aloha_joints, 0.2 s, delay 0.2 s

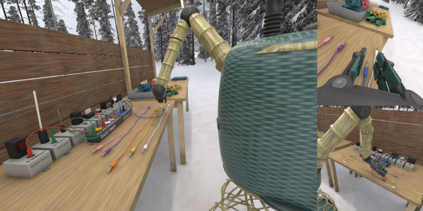R joints 151 29 -5 132 -113 -76 -21, 560 -560 91, 16 -87 -47, -99 -15 -4, 31. Torso joints 494. Base. Camera 251 591 368, 28 -92 -26, -96 -26 -9
[2.637, 0.498, -0.080, 2.303, -1.975, -1.328, -0.372, 0.27, 0.494, 0.000, 0.000, 0.000]

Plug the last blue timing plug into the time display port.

[2.588, 0.493, -0.076, 2.296, -1.992, -1.319, -0.373, 0.27, 0.495, 0.000, 0.000, 0.000]
